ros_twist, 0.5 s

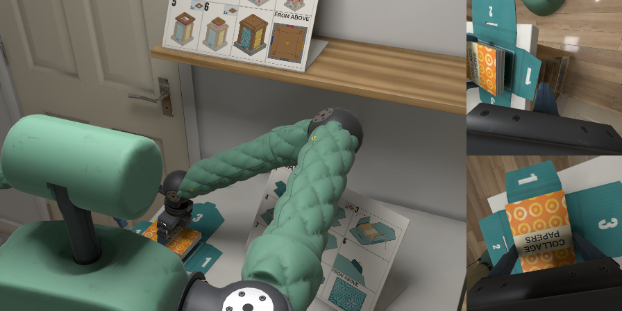R 700 186 843, 6 23 -97, 97 -24 0, 102. L 739 367 822, -10 -43 -90, 22 87 -44, 0. Base. Camera -503 -428 2065, 77 26 -58, 29 -96 -5

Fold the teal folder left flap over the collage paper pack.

right_twist: {linear: {x: 0.001, y: -0.004, z: -0.001}, angular: {x: 0.00, y: 0.00, z: 0.00}}
right_gripper: {position: 0.091}
left_twist: {linear: {x: 0.000, y: -0.001, z: 0.002}, angular: {x: 0.00, y: 0.00, z: 0.00}}
left_gripper: {position: 0.000}
cmd_vel: {linear: {x: 0.000, y: 0.000}, angular: {z: 0.000}}
